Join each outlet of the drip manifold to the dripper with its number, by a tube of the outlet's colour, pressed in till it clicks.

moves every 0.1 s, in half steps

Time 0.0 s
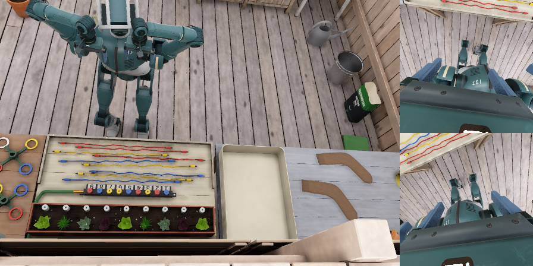C561 R428820512500600500400500510110e366788548 L483817513500600500400500509110e547792539

hold
R500496500 L500496500
R500484500e500482500 L500484500e500484500
R500466500e500464500 L500466500e500466500
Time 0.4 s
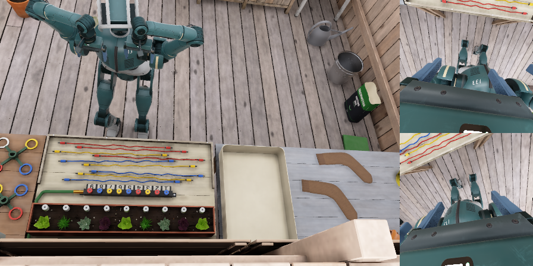C561 R428817511500600500400500510110e366787548 L483814513500600500400500509110e546791539

R501452502e500454500 L500452500e498454501
R501446502e504456499 L500446500e496454499
R500450500e502458499 L500452500e497456499
R499456498e502458499 L500456500e500458500
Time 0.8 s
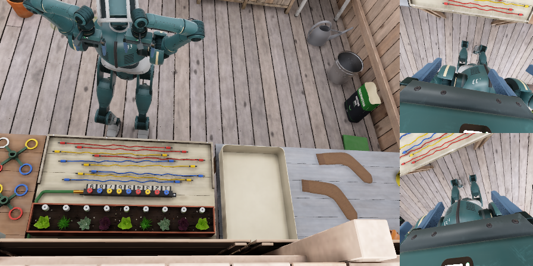C561 R428808512500600500400500510110e367777548 L483805513500600500400500509110e546781539

R499460498e500458500 L500460500e500458500
R500460500e500458500 L500458500e500458500
R501460502e500458500 L500460500e500458500
R500466500e496460501 L500466500e504460499
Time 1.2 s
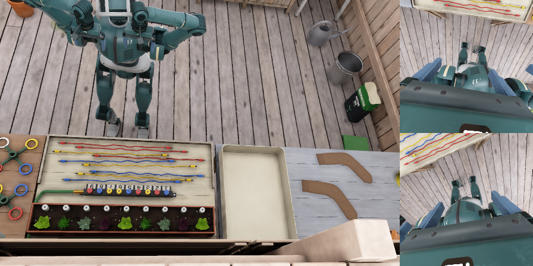C561 R428798512500600500400500510110e367768548 L483795513500600500400500509110e546773539

R500480500e496468499 L500482500e506470500
hold
L500500500
hold
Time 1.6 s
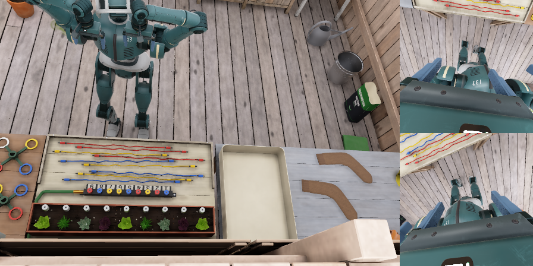C561 R428797512500600500400500510110e366764548 L483794513500600500400500509110e547769539

hold
hold
B503501501
B512504503
B523509506
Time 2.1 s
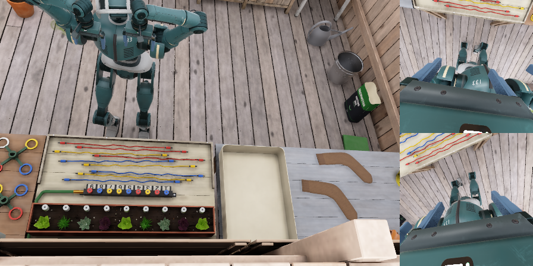C561 R428796511500600500400500509110e367764546 L483793512500600500400500509110e547769537

B535514510
B545517513
B553520515
B558522516
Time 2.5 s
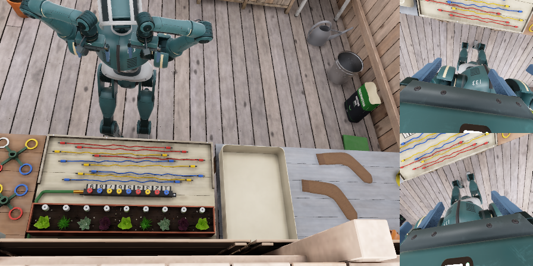C561 R436796491500600500400500506110e373764525 L491793494500600500400500505110e554769522

B560524517
B561524517
B559523516
B555521515
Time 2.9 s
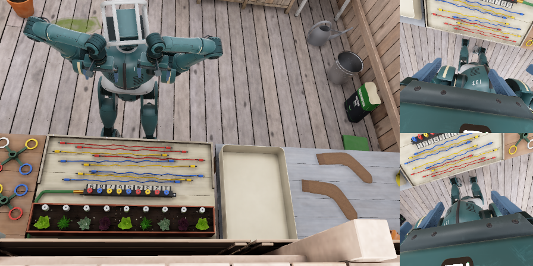C561 R449796463500600500400500501110e384764494 L503794470500600500400500500110e565769501

R498500501 B548518514
B540515512
B529511509
B518507505
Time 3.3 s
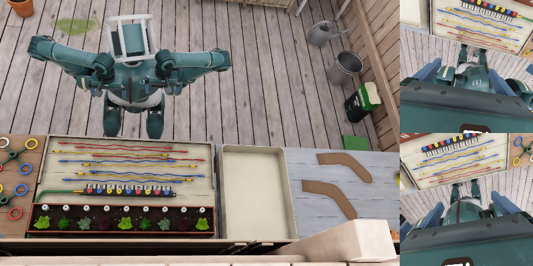C561 R458797444500600501400500497110e392764474 L513794453500600500400500497110e572769487

hold
hold
B500500500
L498500501
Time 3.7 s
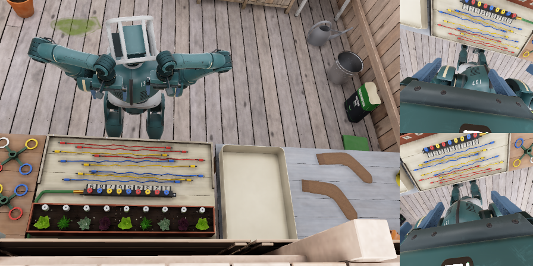C561 R459796444500600500400500497110e393764472 L513793452500600500400500496110e573769485

L495502497501500504500
L485502499504498511500
L474502504506496519500e509512484
L464500506511494526500e513518477
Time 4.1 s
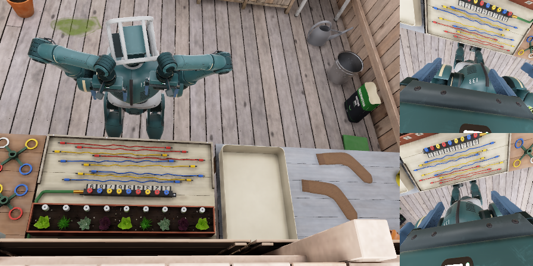C561 R459796443500600500400500497110e393764471 L510794452493600502400493495110e574770484

L456498506513492534500e516522472
L446492510518490540500e519524468
L439484514526486546500e522530465
L436470517534480550500e523536463
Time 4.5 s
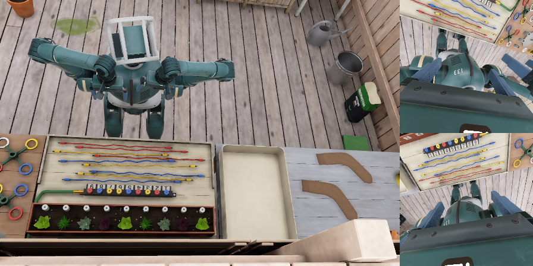C561 R459796443500600500400500497110e393764471 L499792454465593513407467484110e578775477

L436456517544476555500e525542460
L439438514553472556500e527548461
L448422509565470556500e527552461
L460412499577468554500e527556466
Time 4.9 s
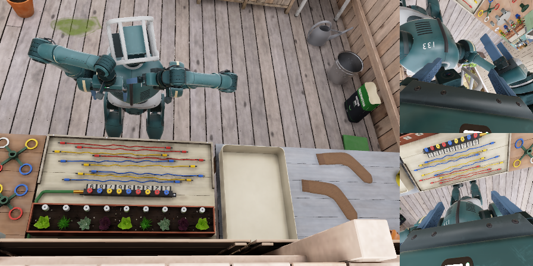C561 R459796443500600500400500497110e393764471 L487782456432567529428446456110e583784469

L471410482589468551500e526556470
L477422461599470545500
L474442435611470537500
L473472408621472527500e515542480
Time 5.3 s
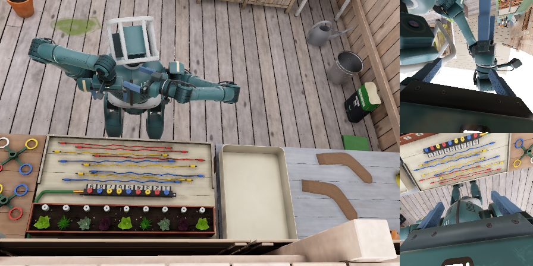C561 R459796443500600500400500497110e393765471 L480764449407508536463481409110e588795463

L475504380627470521500e511538484
L478540360633468514500e512540485
L485578347639466511500e510540486
L494614342639464506500e511538488
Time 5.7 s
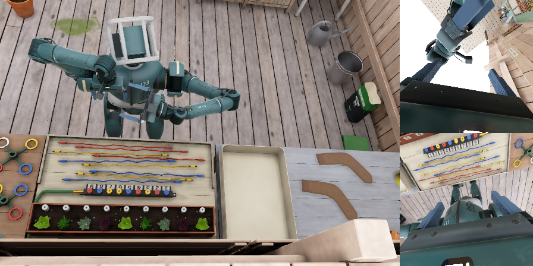C561 R459796443500600500400500497110e393765471 L476771421403474502481565426110e590803460

L509642349636462503500e512538492
L525654365628458504500e513538496
L540656381617454503500
L557650399608452502500
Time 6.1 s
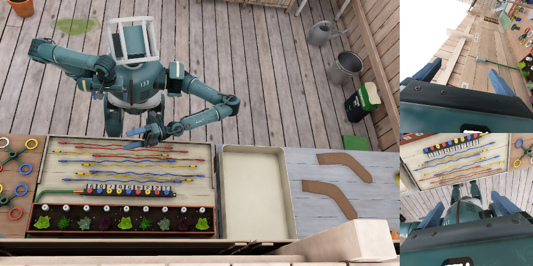C561 R459796443500600500400500497110e393764471 L481802393411492454488599506110e592812458

L568640420599452501500
L573634442591454501500
L576630462585456501500
L575626483582456498500e508518506
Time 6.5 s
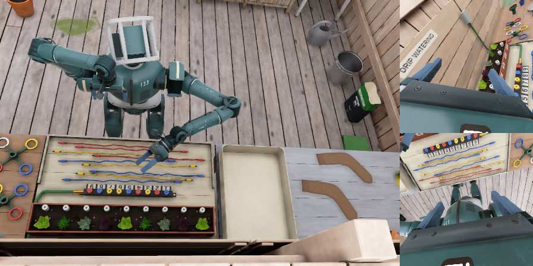C561 R459796443500600500400500497110e393764471 L496831380431530435474574562110e595816459

L570620502577460497500
L563610519571464497500
L557598532564466496500
L551586540557470494500e506514504
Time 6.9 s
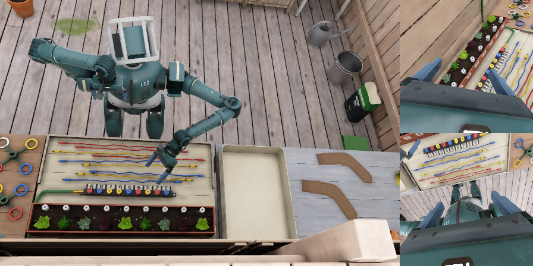C561 R459796443500600500400500497110e393765471 L510855383449564443454535581110e596819461

L546574542553474495500e505518503
L539562542545478496500e506514504
L532548540538482494500e503506503
L525538536532486494500e503506501
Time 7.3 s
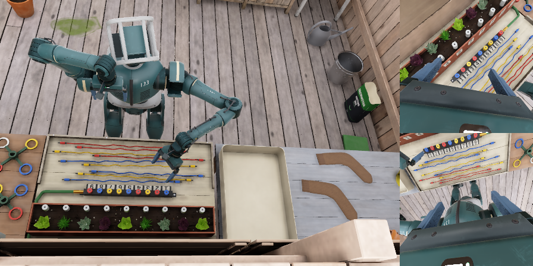C561 R459796443500600500400500497110e393764471 L518868392460583460441510580110e598822462

L520526527524490496500
L513518519516492499500
L508510512510496499500
hold
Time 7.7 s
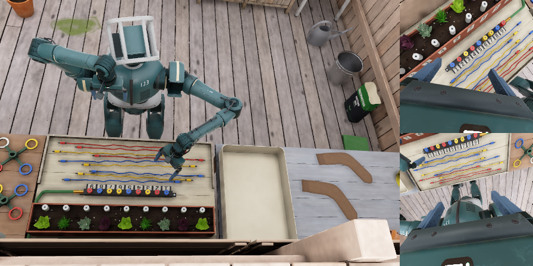C561 R459796443500600500400500497110e393764471 L521873397464588470436500577110e598823462

L500500500
hold
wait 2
R503502501502500499500
R509504501504502494500
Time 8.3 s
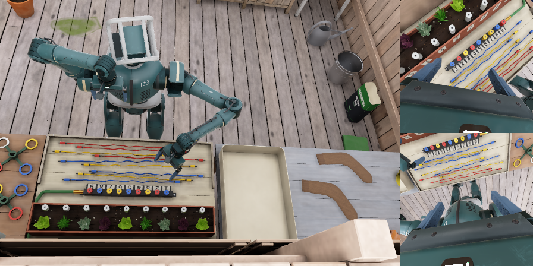C561 R459797443501600501400501497110e393764471 L521873397464588470436500577110e598823462

R518506503507506489500
R527510506511508482500
R537512509517512475500
R544510511523516469500
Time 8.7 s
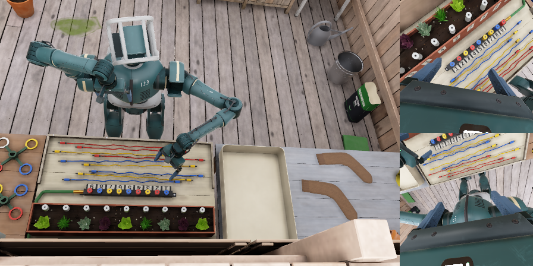C561 R465798444513599509401513503110e392766468 L521873397464588470436500577110e598823462

R551504513528520465500
R560498516535526461500e485520480
R566490514543532458500e482522479
R566478509551538458500
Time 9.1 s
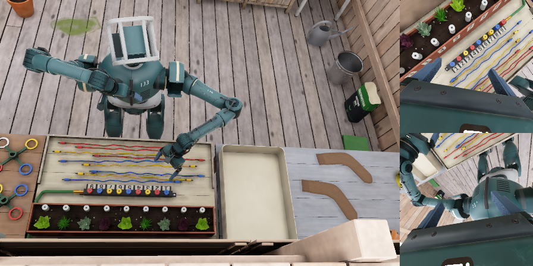C561 R479798448546584530413537532110e388770464 L521873397464588470436500577110e598823462

R566466503561542454500
R565452491570548456500
R556442473578552457500 L500502500
R547436453587554458500
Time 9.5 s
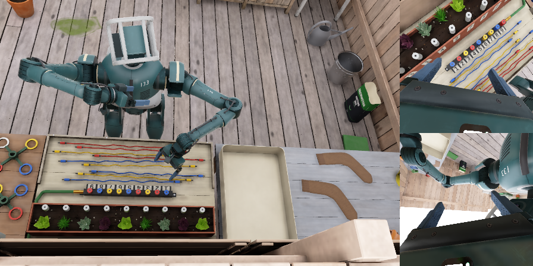C561 R490789446576550541440533572110e383778457 L521873397464588470436500577110e598823462

R535436429597558461500
R520444403606558464500e472544478
R504460379614558468500e470546480
R488484358620558473500
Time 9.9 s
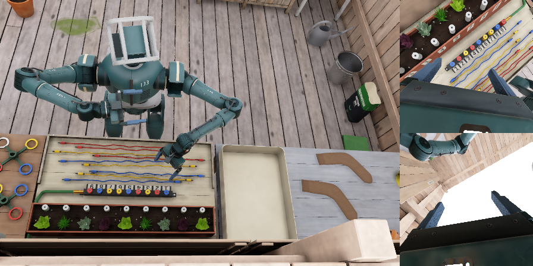C561 R495777422599497516484465592110e377787451 L521873397464588470436500577110e598823462

R472514347625558475500
R456552342627556476500
R443586348626554479500
R433610364623554482500
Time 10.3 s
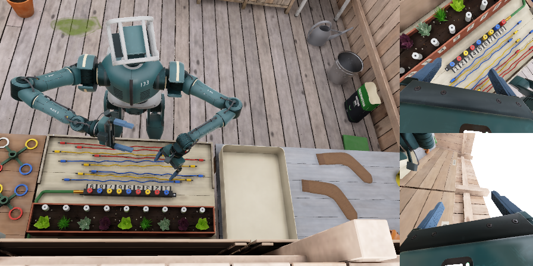C561 R485790390594489466500404529110e370799448 L521873397464588470436500577110e598823462

R426624386615552485500
R420632411605552486500
R417640435600550490500e473548503
R417644460594548492500e477542506
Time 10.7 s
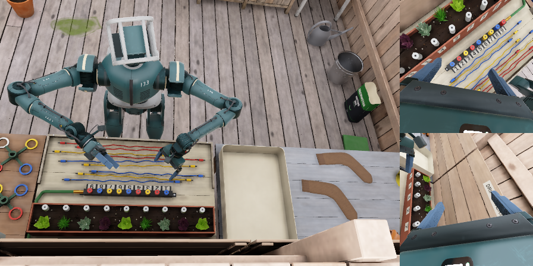C561 R470815374577516439490408463110e365809448 L521873397464588470436500577110e598823462

R419644485589546495500e478534510
R424640506583544497500e479532511
R428630524580540499500e484528510
R435620539574536501500e483526512
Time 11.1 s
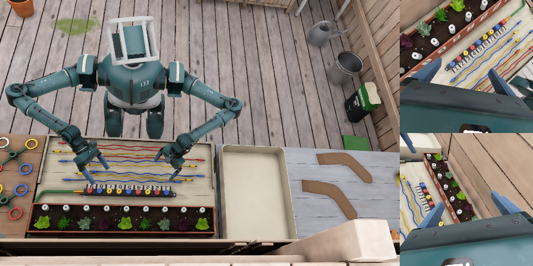C561 R452848375556558441465452419110e360816450 L521873397464588470436500577110e598823462

R442604547566532503500e488524508
R449588551558530504500e488524508
R456572553550526504500
R462560551544520504500 L500500500
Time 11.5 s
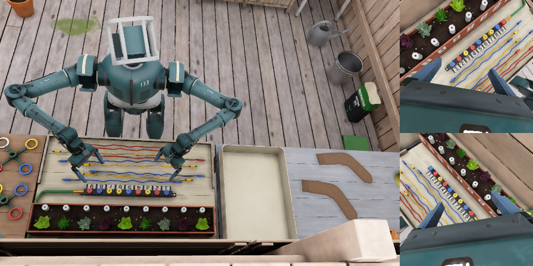C561 R443864385545578457450482415110e357821453 L521873397464588470436500577110e598823462

R469548546535516505500
R477536537529514505500
R484524527520510504500
R490514514511506503500e498510501
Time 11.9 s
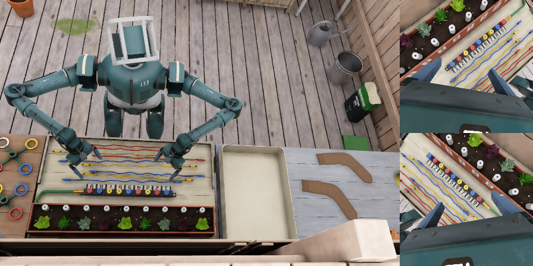C561 R437872393539587471442499419110e356822454 L521873397464588470436500577110e598823462

R496506506
hold
hold
hold
R499508503501498504460 L505510503501502496460
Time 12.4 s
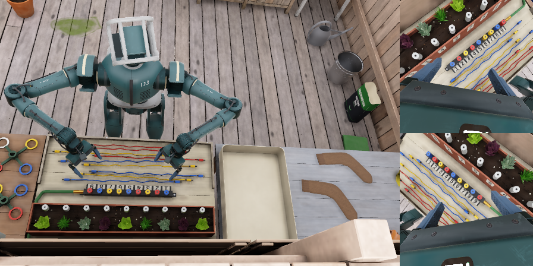C561 R437873394538588472441500419110e356823454 L521873397464588470436500577110e598823462

R494520506503494509460 L512520504503504491460
R491534509506492517460 L520532508507508483460
R487544513508488523460 L527542510509512476460
R486550515510486528460 L530550513509516472460
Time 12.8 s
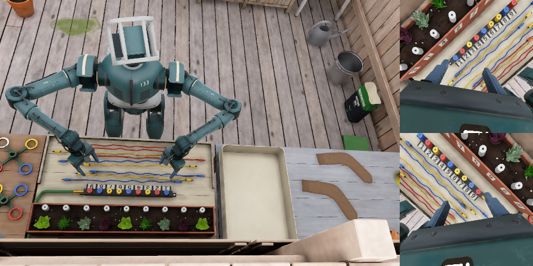C561 R435881396527594479447496415077e358824452 L526880399475594477442505581075e597824461

R485552518510486530464 L532554515509516472466
R483554518510486530500 L534556514511516469500
R483556518510486530500 L534554514511516469500
R482556516510486530500e532498468 L532554515511516469500e482498477
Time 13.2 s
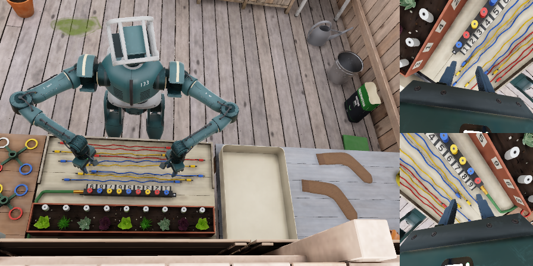C561 R431892400507599488458492410046e363825446 L533892402494599486454509588046e594825457

R484556516510484530500 L534554514511516469500
R484554516511484532500 L534554514511516469500
R485556518511486532500 L534556514511516469500
R485556518510486530500 L534556514511516469500
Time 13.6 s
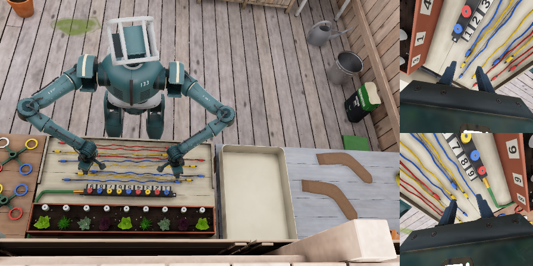C561 R428904404485599495470491405046e370825438 L540904405515599494467511594046e590826451

R483556518510486530500 L534556514511516469500
R482556516510486530500 L532554513511516469500
R484556514510484530500 L532554513511516469500e469514470
R483556512510484530500e551520470 L531556511511516469500e466516469
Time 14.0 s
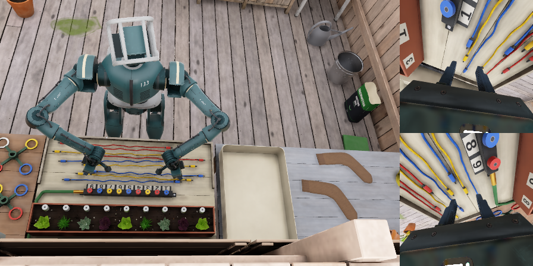C561 R424916407464593499484493402046e380830432 L547915408537593499481509598046e584829445

R483554512508486531500 L530556509511516469500e464522468
R482550510508486531500e532514483 L525552506509516470500e460526469
R485546505510486530500 L523548505509516470500
R487538500510486528500 L516540503510514473500e460536475
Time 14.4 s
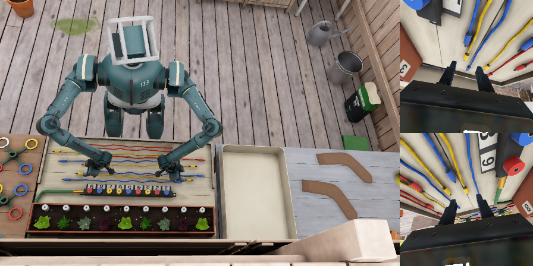C561 R421926409444583501495497400046e391836427 L552926409556583500495504600046e576835439

R492528501508488523500 L513532500509512478500e475540487
R494518500505492515500 L508520499505510484500
R496510499503496509500 L503512501501506491500
R498508501 L500506500501502496500
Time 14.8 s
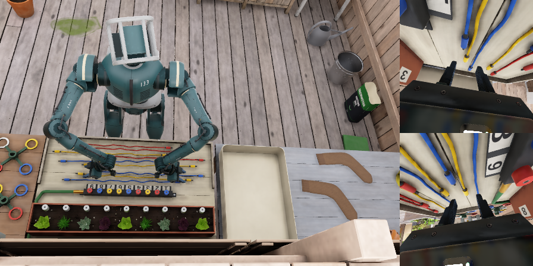C561 R419930409436577500501501400046e398840425 L554930410564577499501500600046e571841436

hold
R500500500
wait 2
R500500500
R498502501500500500481 L502502499500500500481
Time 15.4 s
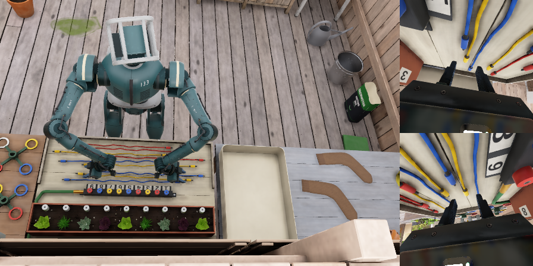C561 R419930409436577500500500400046e398840425 L554930409565576499501500600046e571841436

R492510501 L510512499
R484520501e485520507 L519522500
R477526501e476530510 L525528498501502502500e515522512
R475528502 L525528498e518530515
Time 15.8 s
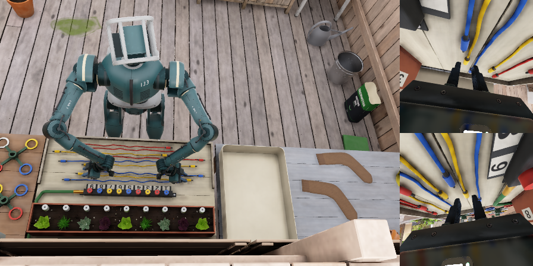C561 R416934409436577500500501400027e396844426 L557934409564577499501500600027e572844437

R477526501 L523526499e515526514
R481522500 L519522500
R485516499 L513516500
R491510499 L508510499
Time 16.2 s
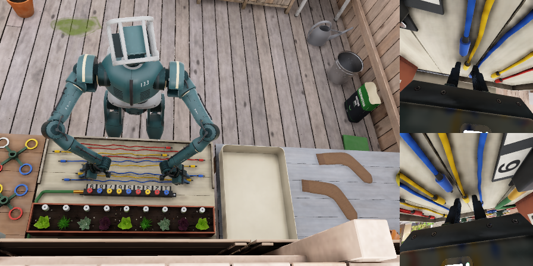C561 R412938409436577500500500400027e394846427 L561939409564577499501500600027e574847440

hold
hold
R500500500500500500473 L500500500500500500473
hold
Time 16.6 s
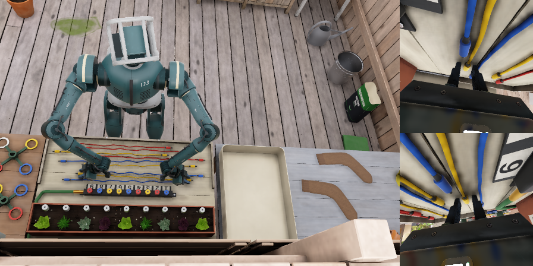C561 R412939409436577500500501400025e393847427 L561939409564577499501500600021e575848440

hold
hold
hold
hold
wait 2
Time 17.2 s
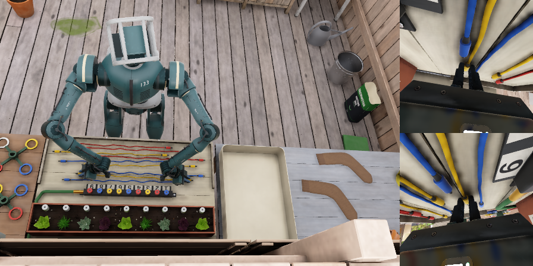C561 R412939409436577500500501400012e393847427 L561939409564577499501500600012e575848440

R503482501499502496500 L498482501499498504500
R504462501499504490500 L496460501499494509500
R504438501499510484500 L491434499499490515500
R504422501499514477500 L487416498499484522500
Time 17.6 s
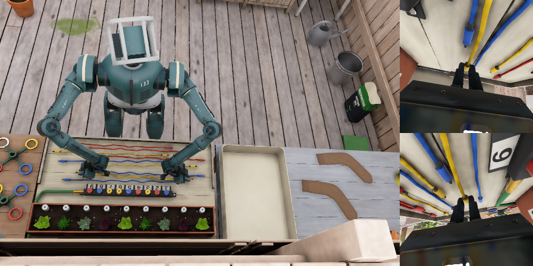C561 R412934409440580501498500400012e388842428 L561934409561579500499501600012e579843442

R508416497496518474500 L482406496496480527500
R509420497493522473500 L480406496495476529500e542450532
R512428498493526473500e451460529 L478410492492474528500e535456528
R512434498493526473500e454464532 L476414491492472528500e528464527
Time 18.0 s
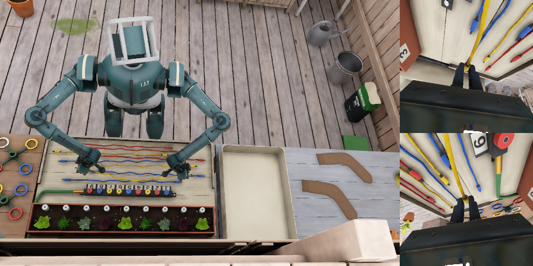C561 R414915409459591506481497402012e376832434 L556912408541591506480503598012e588833448

R513438496491526473500 L476418491492472526500e523466526
R513442496491526473500 L474422492490472527500
R513444496491526473500 L473424490490472527500
R513448496491528473500 L473428488490470527500
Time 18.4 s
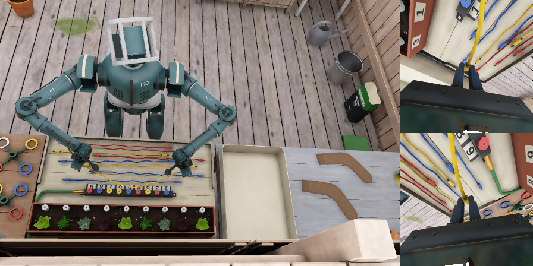C561 R417902408479598505462497407012e367827442 L551895406522598505460504591012e592827454

R515454495490528476500 L470436487489470525500
R517456494488528477500 L467442484489470523500
R519462494486528477500e477486527 L465452484488470521500
R521468493487528479500 L461458484486470522500
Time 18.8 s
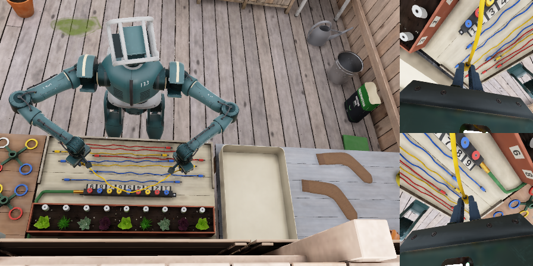C561 R421893406497600499443498418012e361825448 L544883402504600500440503580012e594824457

R523474492487528481500 L458466480485470520500
R525480492485528482500 L454476477483470518500
R527484487483530480500 L444484470483470518500
R532488483481528481500 L435488463480470517500
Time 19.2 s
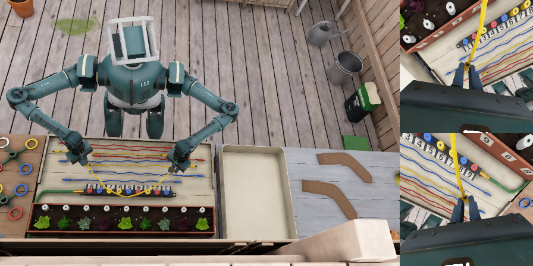C561 R426888404509599488427498432012e358825451 L534877397492599487423502564012e594824456

R540494476479524482500 L423492448479474518500e472496467
R547496471479520482500 L411494437477478518500e460498456
R551498468479514482500 L407498430476482516500e449500449
R549502465478510484500 L406502428477488514500
